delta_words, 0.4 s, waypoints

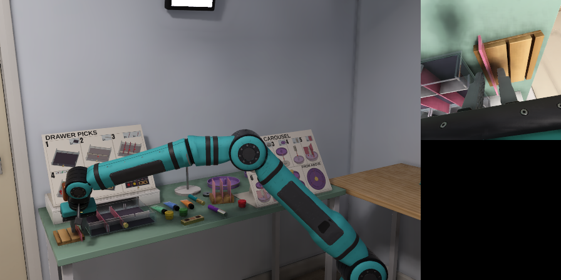R -484 583 1347, -23 87 42, -87 0 -49, 22. Base. Camera 618, 0 20 98, 100 2 0

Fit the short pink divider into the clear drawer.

R down 3 tipaway 1 close 22 B500500500
